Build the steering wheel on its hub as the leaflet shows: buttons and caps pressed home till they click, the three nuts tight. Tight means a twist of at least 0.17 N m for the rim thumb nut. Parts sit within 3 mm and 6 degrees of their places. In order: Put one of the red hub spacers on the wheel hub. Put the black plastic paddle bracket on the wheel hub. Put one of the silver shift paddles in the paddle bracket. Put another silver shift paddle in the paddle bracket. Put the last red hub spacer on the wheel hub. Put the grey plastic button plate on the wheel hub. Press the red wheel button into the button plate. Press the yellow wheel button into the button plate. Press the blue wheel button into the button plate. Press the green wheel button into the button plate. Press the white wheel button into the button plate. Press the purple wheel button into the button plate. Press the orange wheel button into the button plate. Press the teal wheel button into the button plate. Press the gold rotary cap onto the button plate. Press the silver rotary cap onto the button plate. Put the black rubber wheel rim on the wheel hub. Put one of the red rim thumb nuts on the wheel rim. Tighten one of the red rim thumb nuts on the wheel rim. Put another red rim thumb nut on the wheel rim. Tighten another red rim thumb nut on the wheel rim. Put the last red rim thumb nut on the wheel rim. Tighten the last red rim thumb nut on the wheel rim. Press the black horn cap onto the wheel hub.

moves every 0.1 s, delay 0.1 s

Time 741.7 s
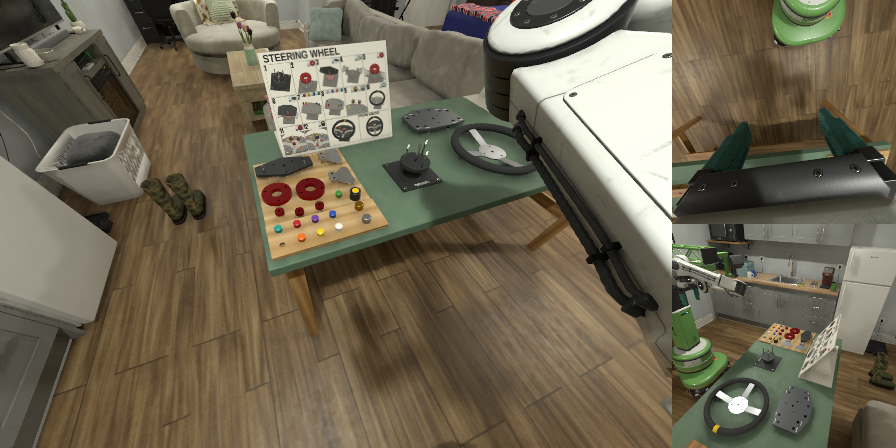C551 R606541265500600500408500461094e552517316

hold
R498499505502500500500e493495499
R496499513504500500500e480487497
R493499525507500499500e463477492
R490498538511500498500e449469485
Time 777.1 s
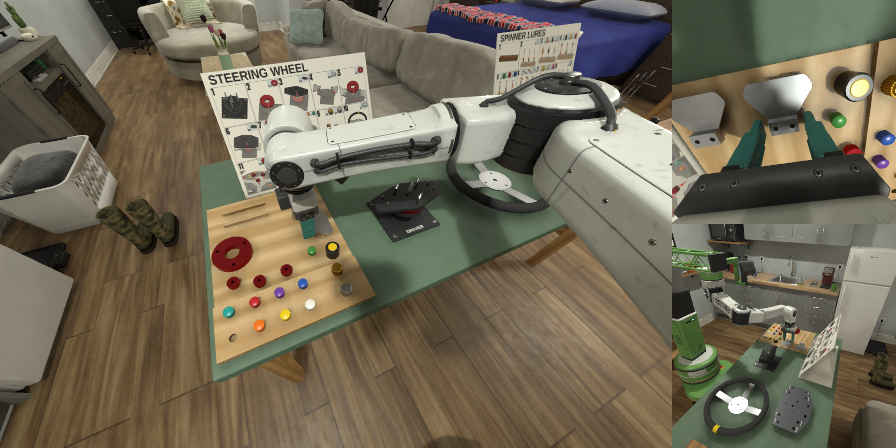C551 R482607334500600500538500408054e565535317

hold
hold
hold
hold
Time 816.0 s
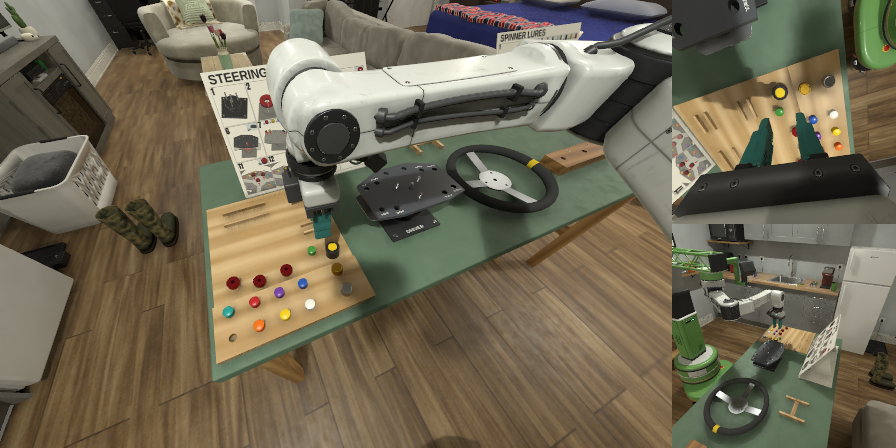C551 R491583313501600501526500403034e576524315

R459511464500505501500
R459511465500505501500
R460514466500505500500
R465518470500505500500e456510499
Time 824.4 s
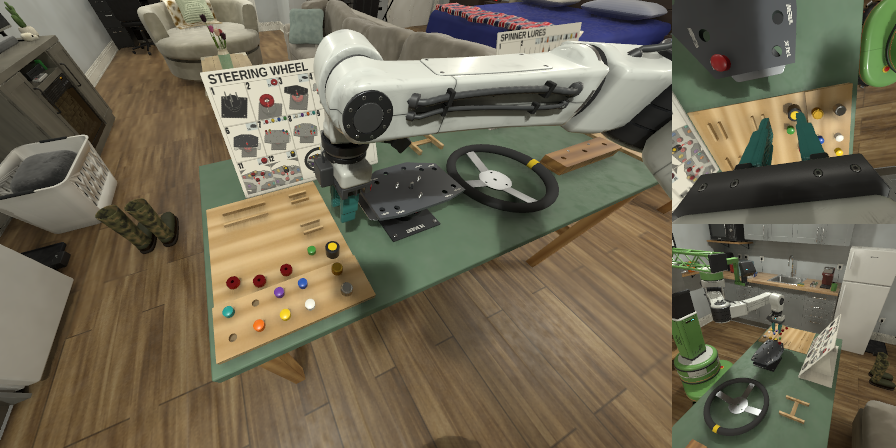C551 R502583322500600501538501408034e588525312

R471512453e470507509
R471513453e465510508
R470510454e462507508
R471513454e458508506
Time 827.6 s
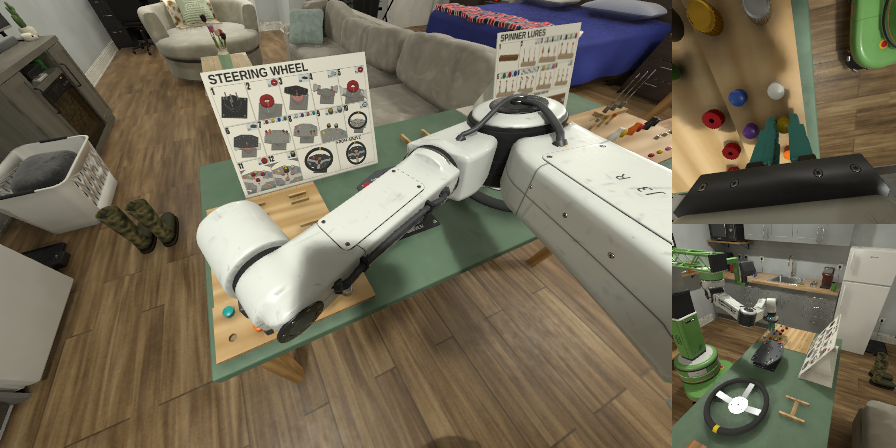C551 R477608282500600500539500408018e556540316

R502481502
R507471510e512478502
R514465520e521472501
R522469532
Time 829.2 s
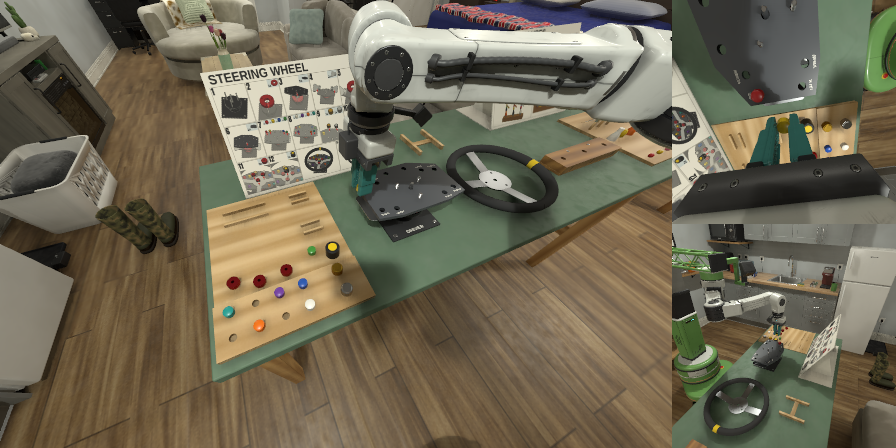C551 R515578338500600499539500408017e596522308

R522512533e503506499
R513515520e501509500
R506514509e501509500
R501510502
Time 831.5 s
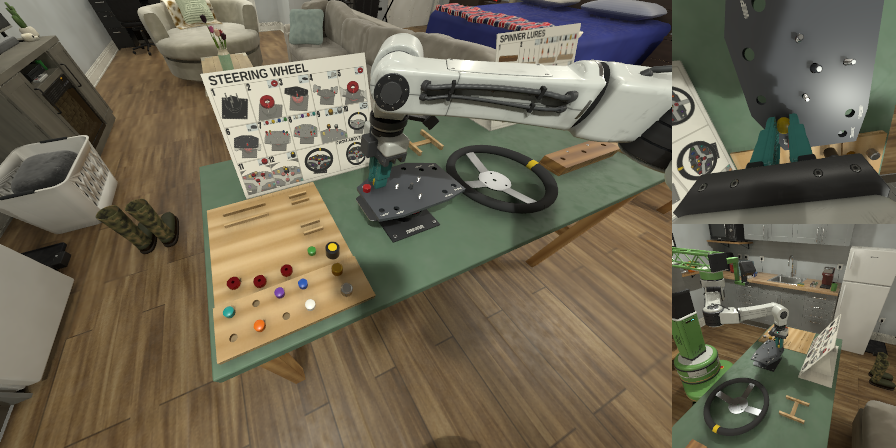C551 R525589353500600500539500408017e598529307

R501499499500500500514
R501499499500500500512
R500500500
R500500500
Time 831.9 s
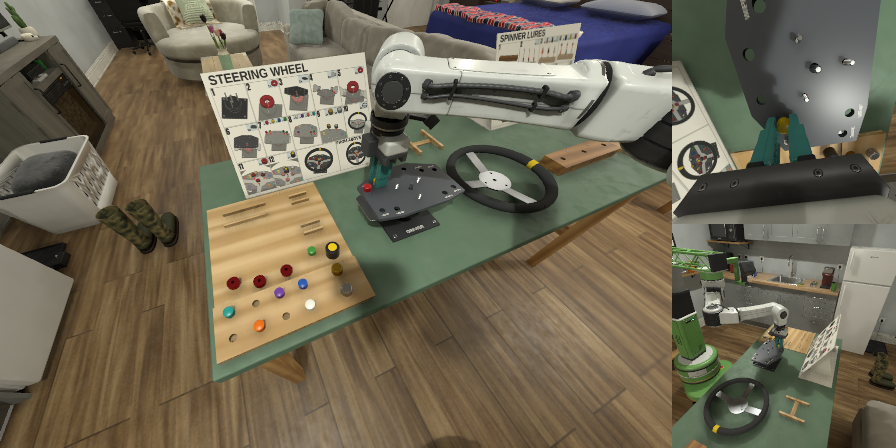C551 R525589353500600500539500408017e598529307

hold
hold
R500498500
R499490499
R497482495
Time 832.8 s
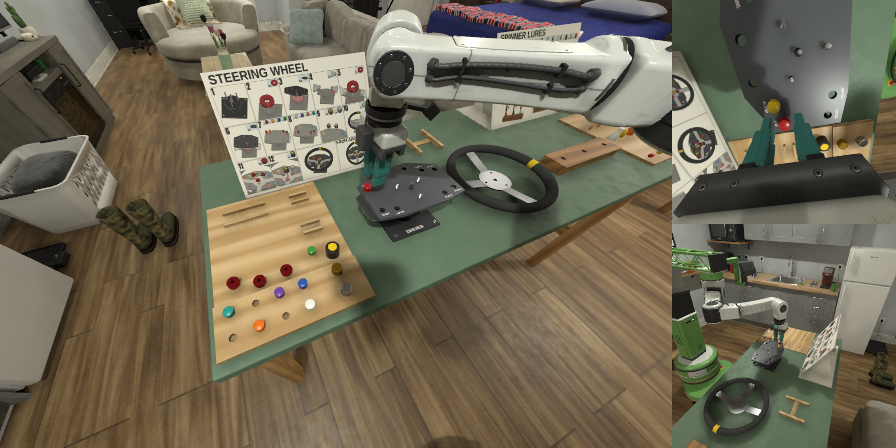C551 R520581346500600500539500408029e597524308

R465507453e482502508
R465510453e479502509
R466513454e477504509
R467516455
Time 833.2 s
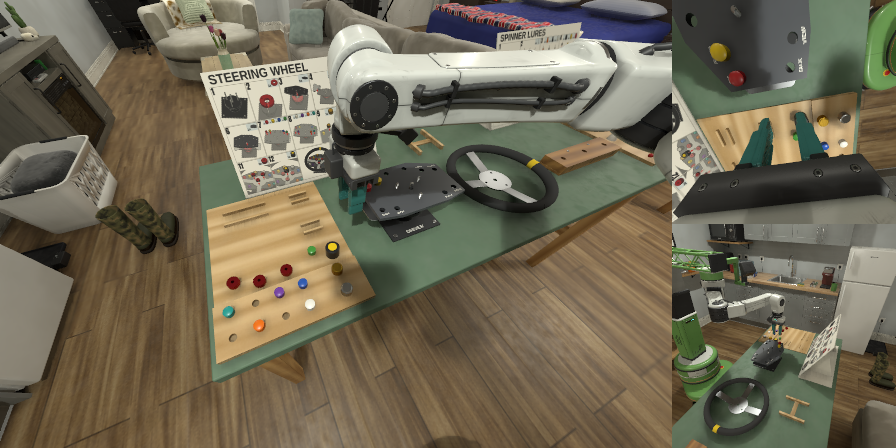C551 R508583329500600500539500408034e590524311

R467517455
R467517456
R469518458
R473518463
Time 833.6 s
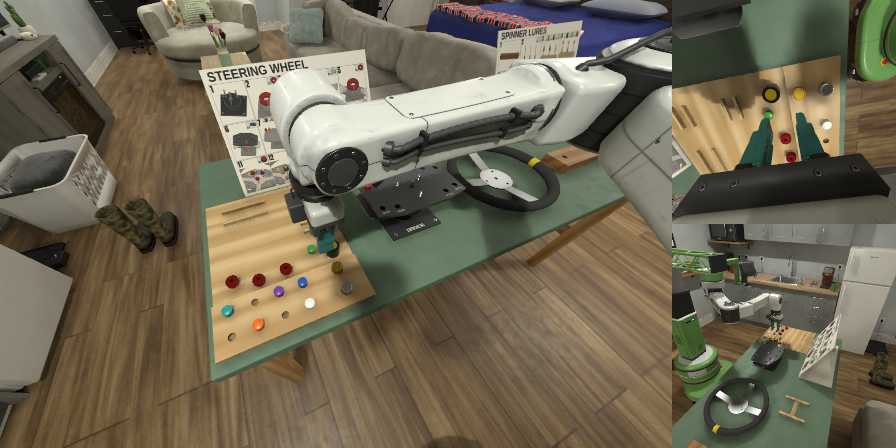C551 R492589308500600500539500408034e578527315

R483517476e477511503
R492515489e490508501
R498510497e498505500
R499506499
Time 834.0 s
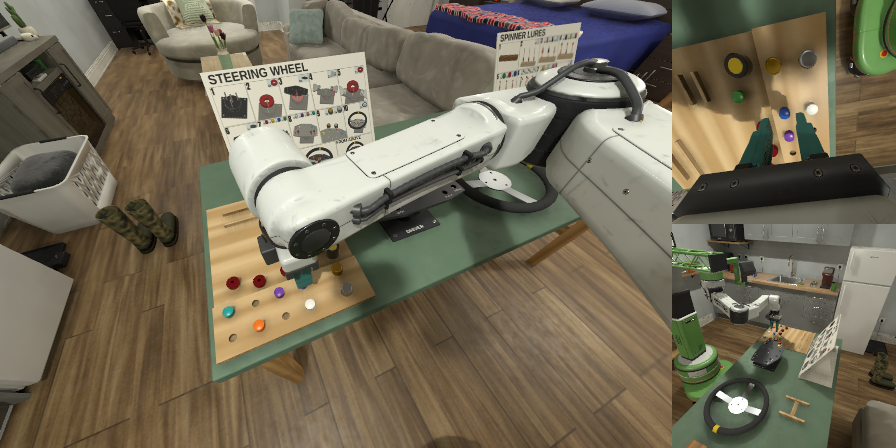C551 R484596298500600500539500408034e568533316

hold
R500500500
hold
hold
R500505500
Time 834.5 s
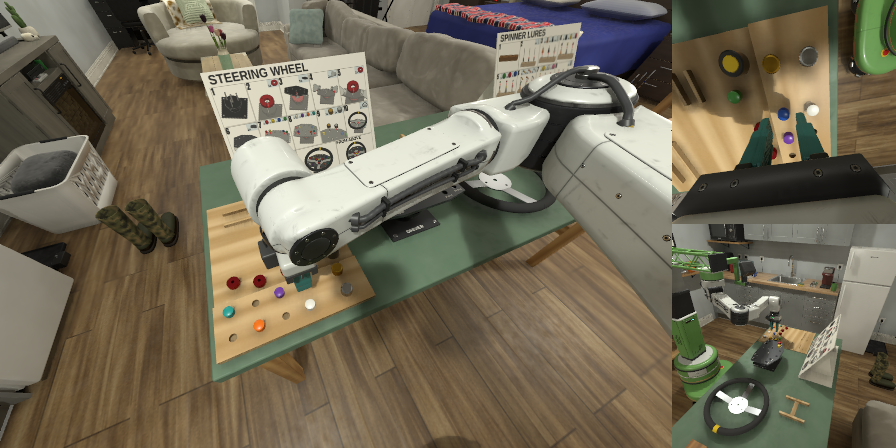C551 R484599297500600500539500408034e567534316

R500511500
R501515500
R501516500
R500515500
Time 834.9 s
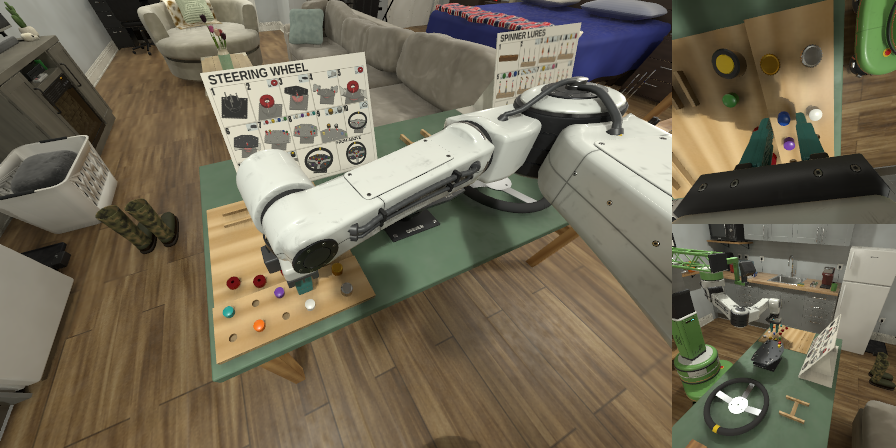C551 R484604297500600500539500408034e567537316

R500512500
hold
R500502500
hold
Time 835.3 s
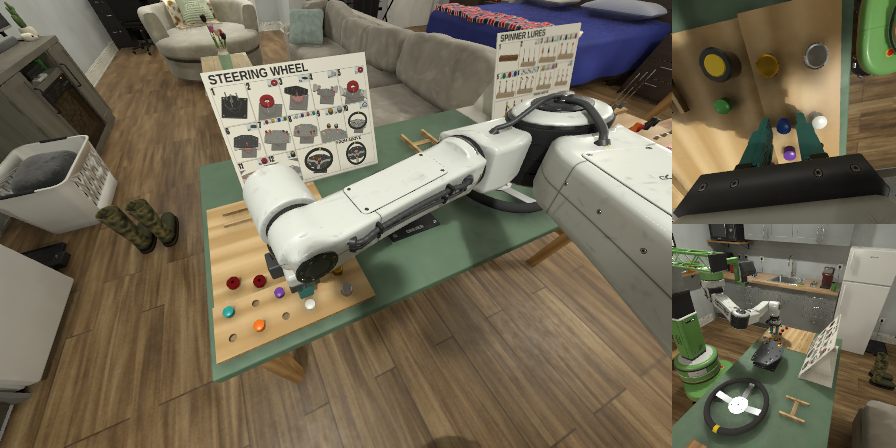C551 R484608297500600500539500408034e567540316

R500500500500500500478
hold
hold
hold
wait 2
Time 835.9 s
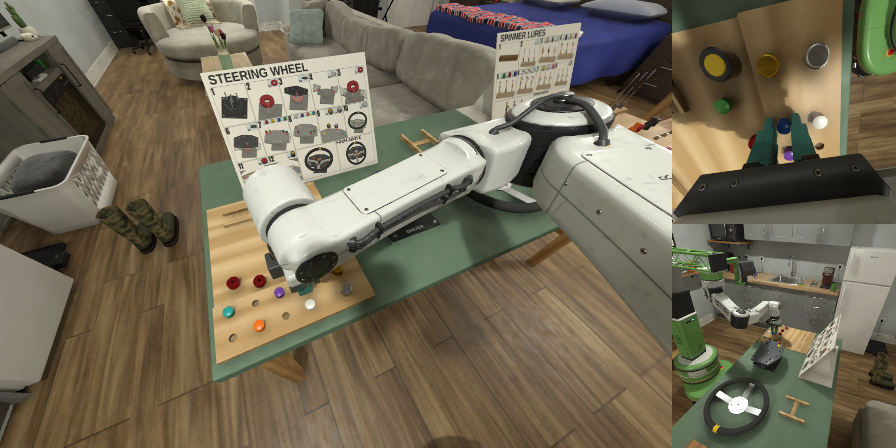C551 R484608297500600500539500408019e567540316

hold
hold
R500494500500500500490
R500485500
R505474504e507481501
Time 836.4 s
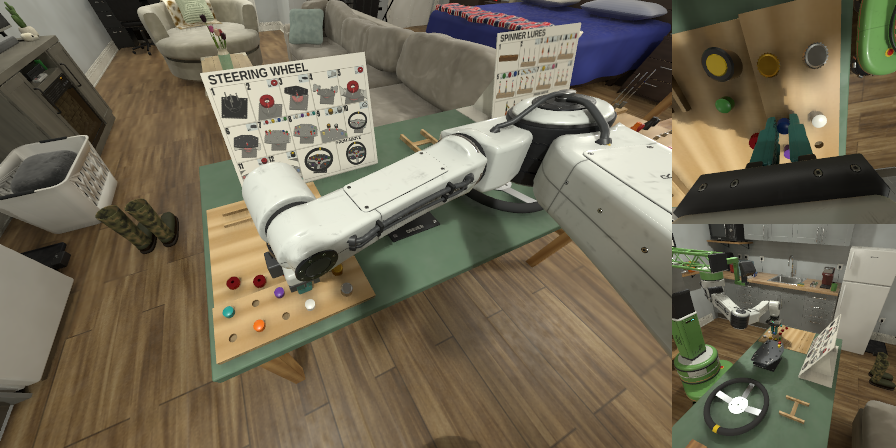C551 R484606297500600500539500408018e567540316

R513465511e517473500
R522462521
R530467529
R536472535
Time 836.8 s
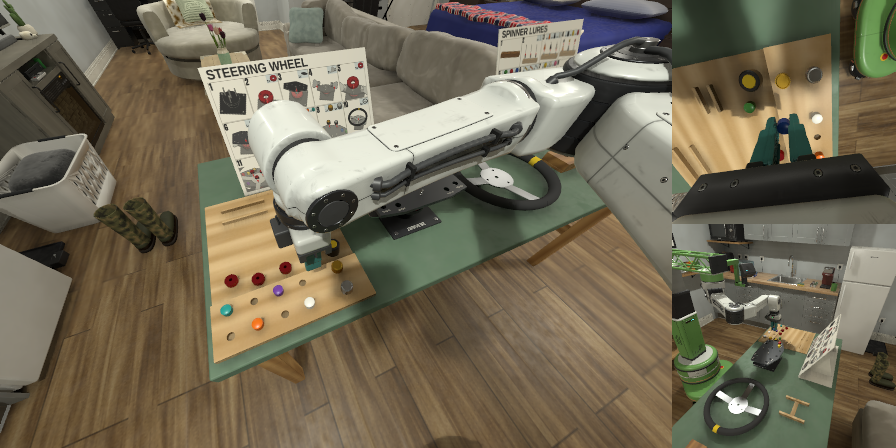C551 R490590304500600500539500408017e574528316

R539476537
R539477537e537484487
R539479538e534485486
R540484539e530490486
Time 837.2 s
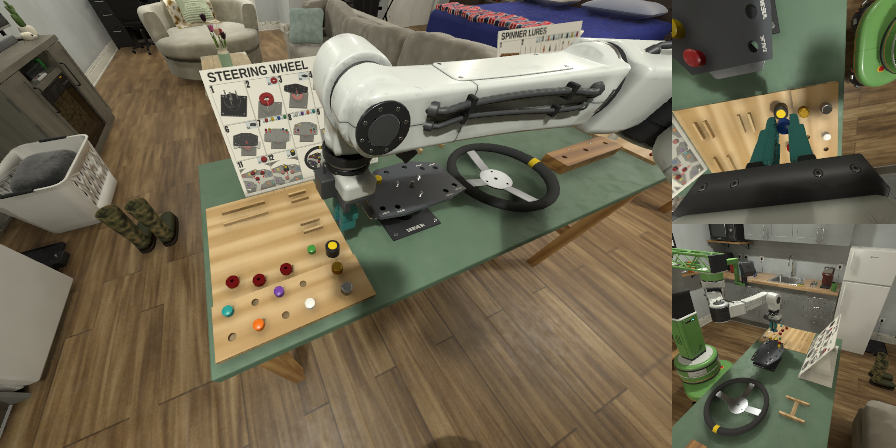C551 R504582317500600500539500408017e590523310

R541490539e530497485
R542492540e526499486
R542497540e523502487
R542499540e518502489
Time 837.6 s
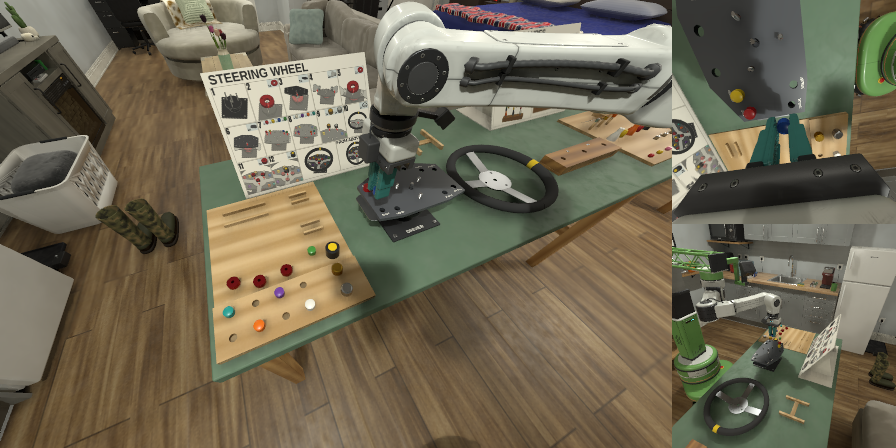C551 R524578336500600500539500408017e603522304

R542500540e514501491
R542500540e512501492
R542501540e509503494
R539504537e505505497
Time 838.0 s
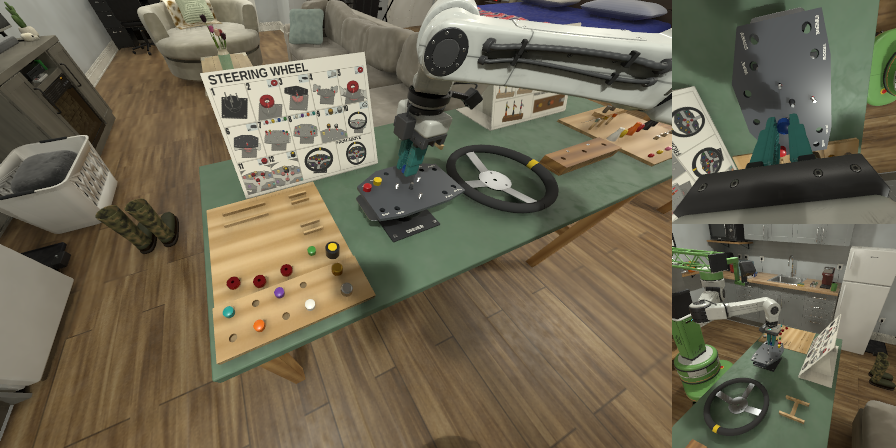C551 R542578353500600499539500408017e609523300

R534508533e502506499
R524512523e501505499
R512515512e500508501
R504512504
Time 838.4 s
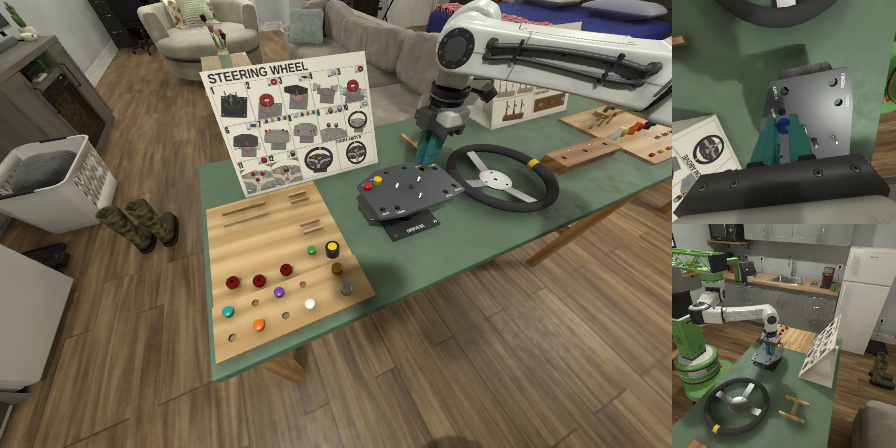C551 R553581364500600499539500408017e610524300

R500507501
hold
R500500500
hold
hold
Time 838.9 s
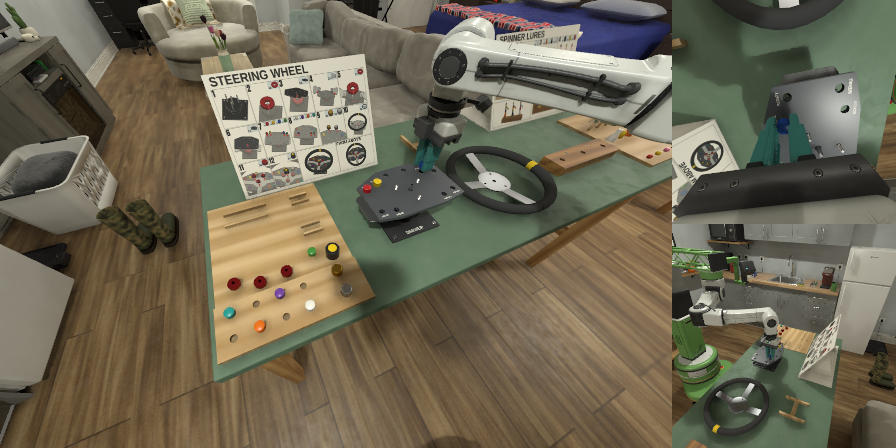C551 R555586365500600500539500408017e611528300

hold
R500501499
R500503499
R501505499
R500505500
R500504500
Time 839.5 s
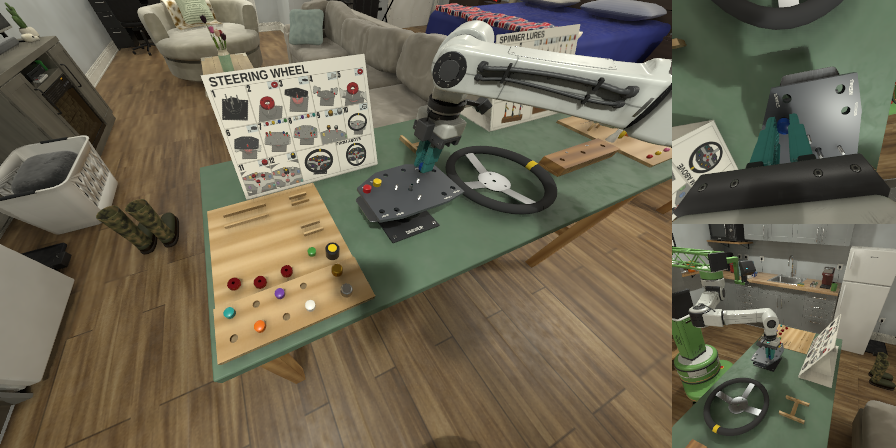C551 R555588365500600500539500408017e611529300

R500504500
R500504500
R500504500
R500504500
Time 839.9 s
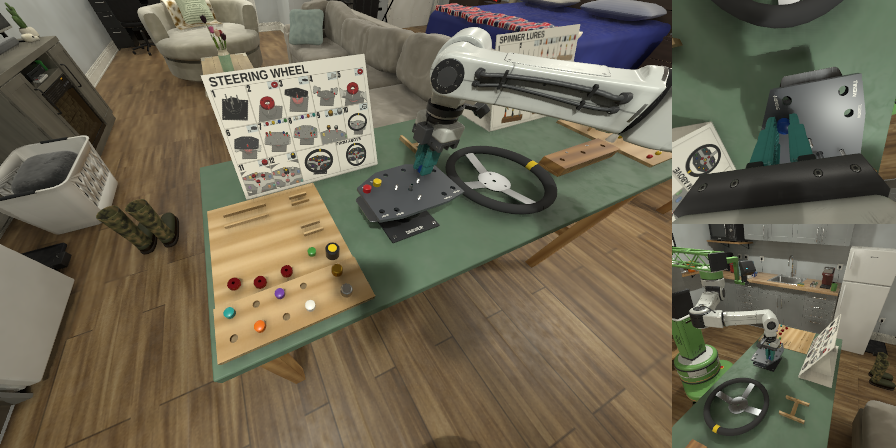C551 R555589365500600500539500408017e611530300

hold
hold
R500501499
R500499499500500500514
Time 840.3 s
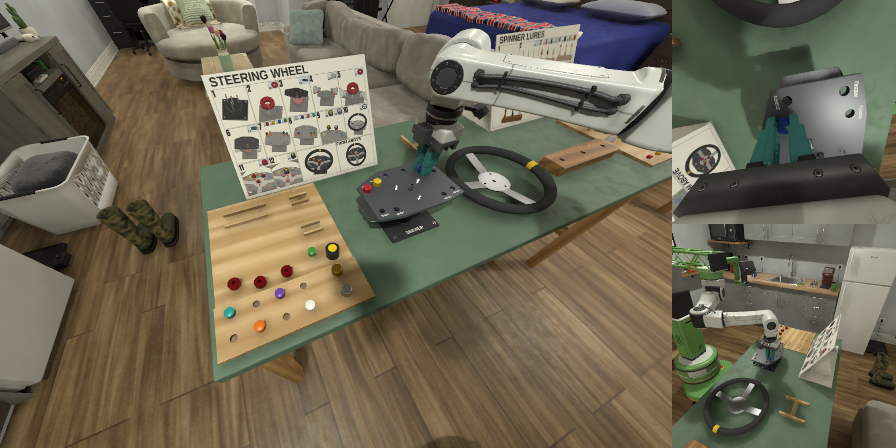C551 R555590365500600500539500408017e611530300

R500499499500500500512
hold
hold
hold
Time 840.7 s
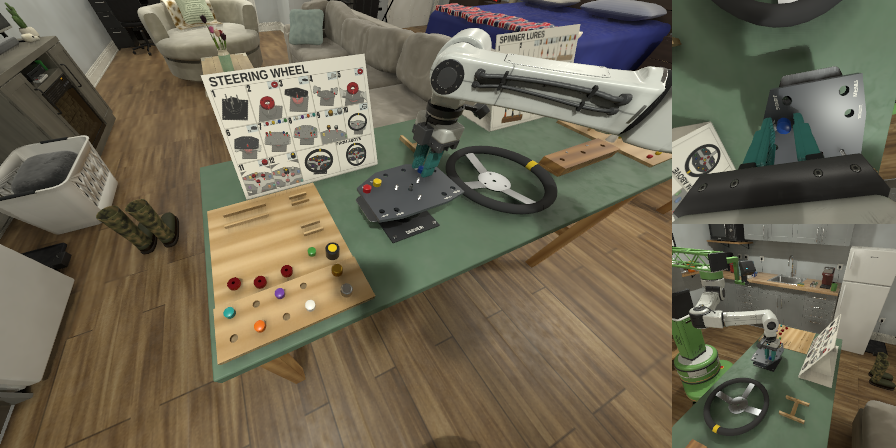C551 R555589365500600500539500408031e611530300

hold
R500498500
R500491500
R497484498
R486480490
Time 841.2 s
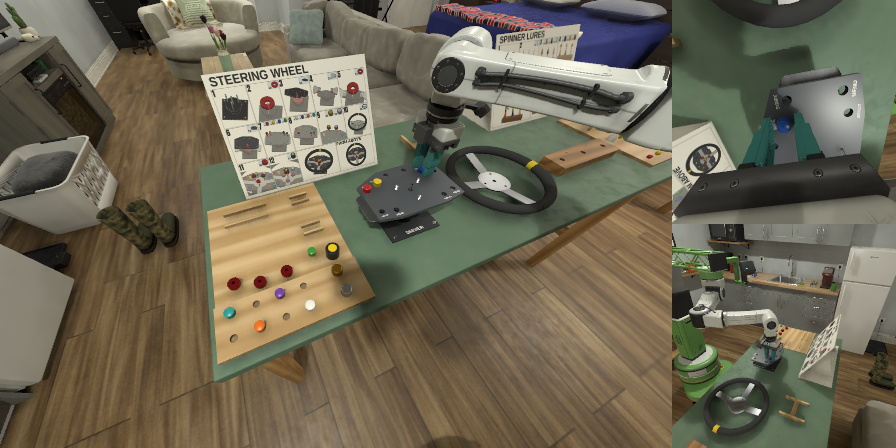C551 R555588365500600500539500408029e611530300

R474481481500500500505e495486503
R465489475
R459496471
R456500469
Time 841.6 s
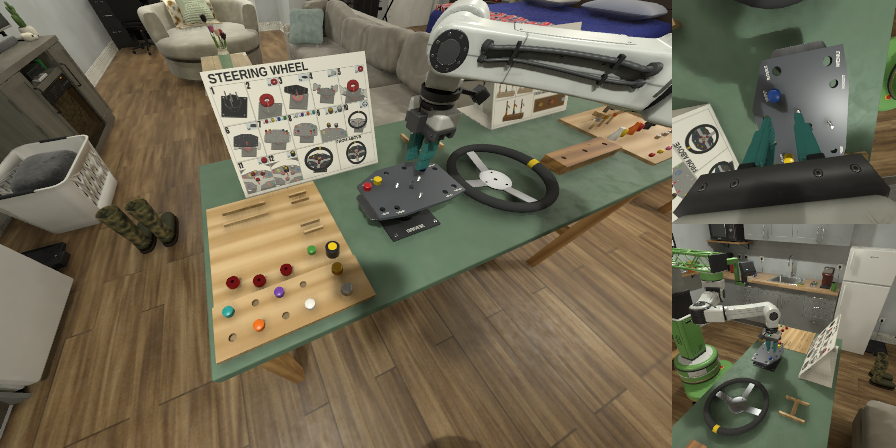C551 R545580358500600500539500408029e609523301

R455502468e485500510
R455501468e482497511
R456501469e479498512
R457504469e475501513
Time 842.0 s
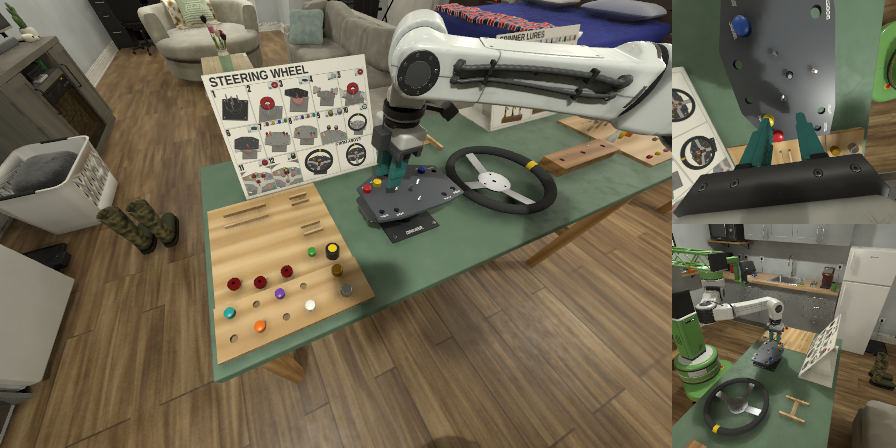C551 R527582345500600500539500408034e603525305

R456504469
R457509469
R458513470
R459518470e468510512
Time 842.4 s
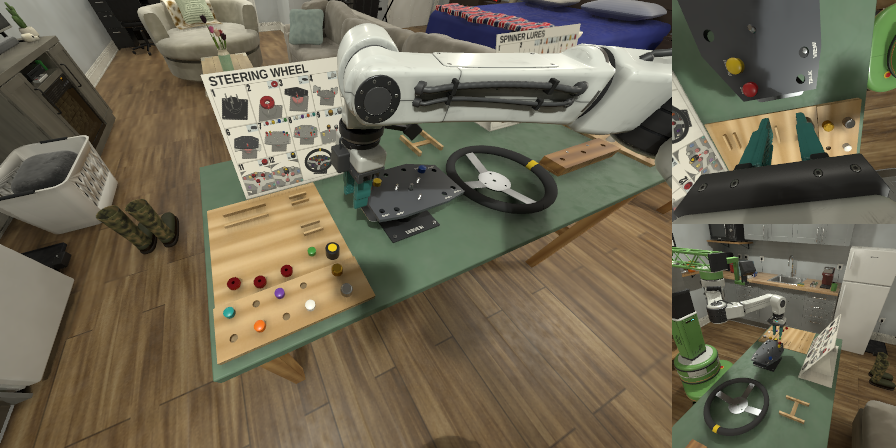C551 R510583334500600500539500408034e591526310

R460522471
R464524475
R470524479
R482520487
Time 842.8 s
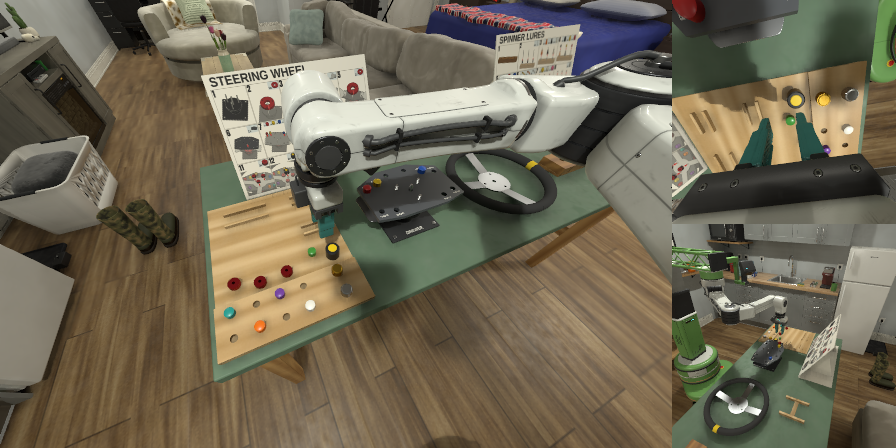C551 R493592322500600500539500408034e577532315

R493515494e492507501
R499509499
R500504500
R500501500
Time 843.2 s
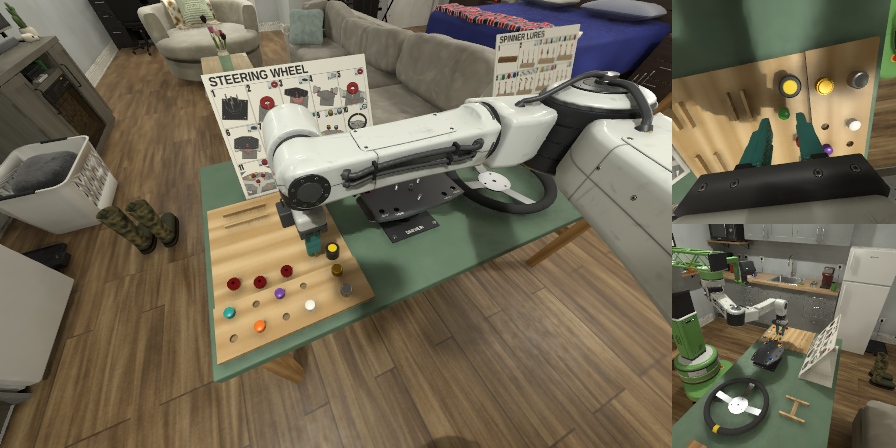C551 R487599317500600500539500408034e573535316

hold
hold
R500505500
R500511500
R500516500
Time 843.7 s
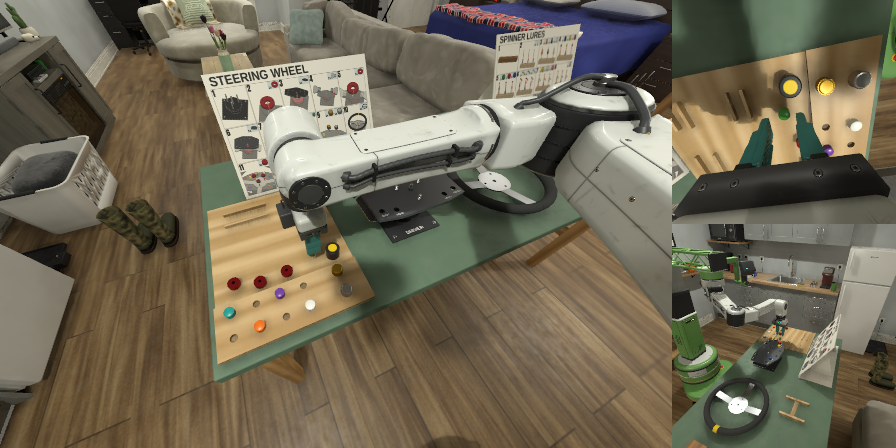C551 R487601317500600500539500408034e573536315

R501517500
R501515500
R500511499
hold
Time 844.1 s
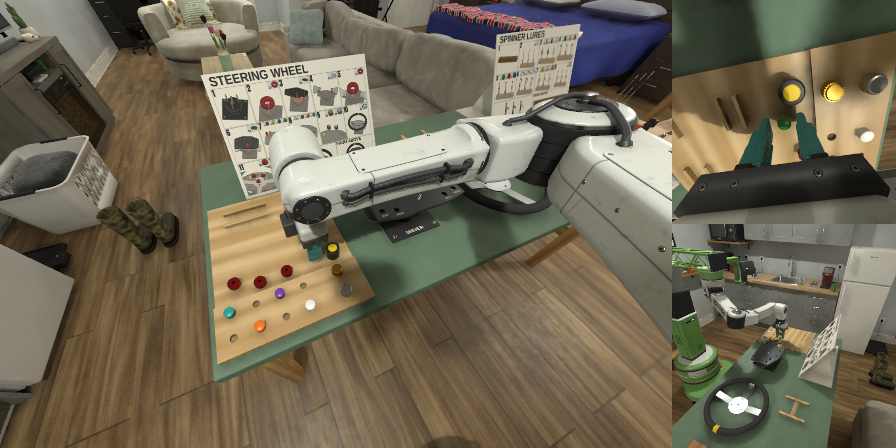C551 R487607317500600500539500408034e573540315

R500502500
hold
R500500500500500500478
hold
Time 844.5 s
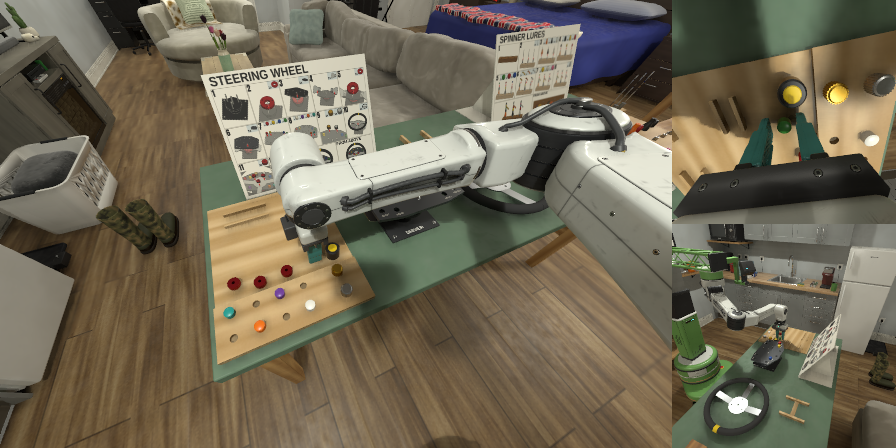C551 R487609317500600500539500408034e573541315

hold
hold
hold
hold
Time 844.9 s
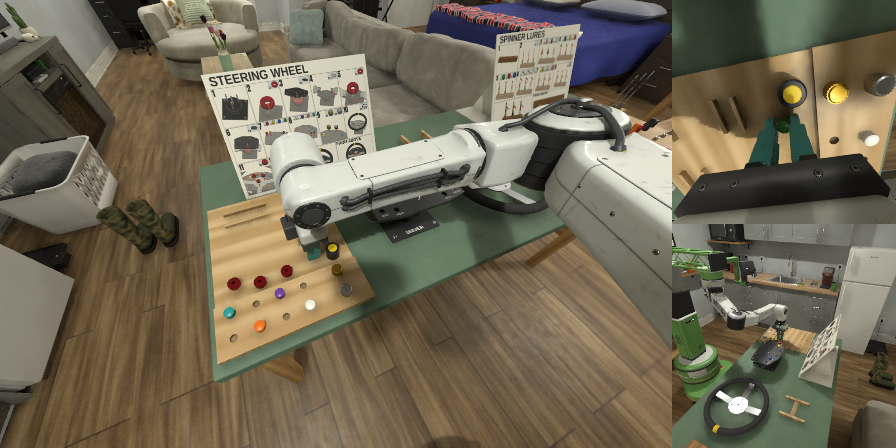C551 R487609317500600500539500408018e573541315

R501495500
R501486500
R504475502500500500490e505482501
R510464506
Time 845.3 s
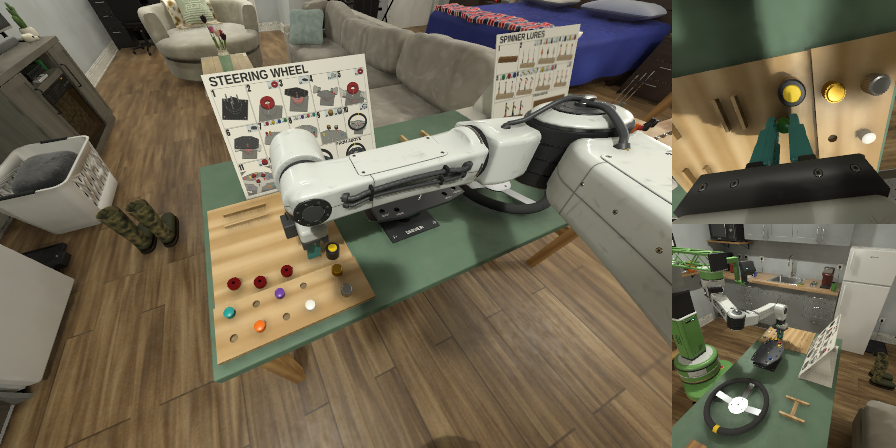C551 R487607317500600500539500408018e573540315

R520460513
R529463519
R537467523
R540471525
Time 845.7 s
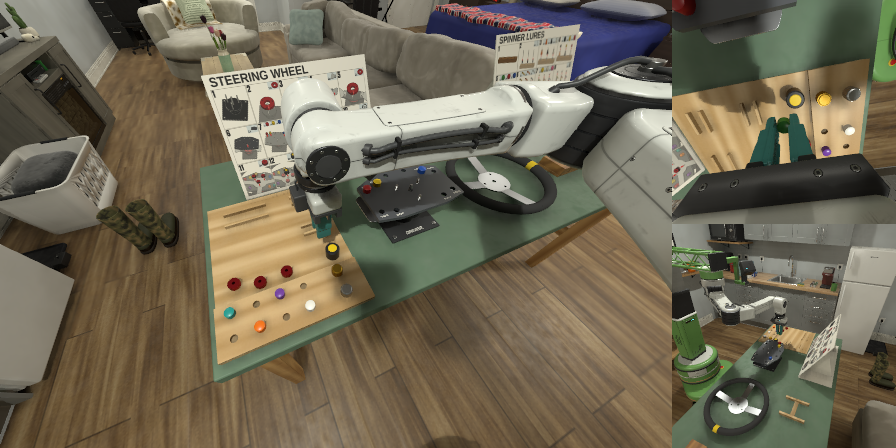C551 R495592322500600500539500408018e581531314

R542475527e534482487
R543481528e532484486
R545487529
R546492530
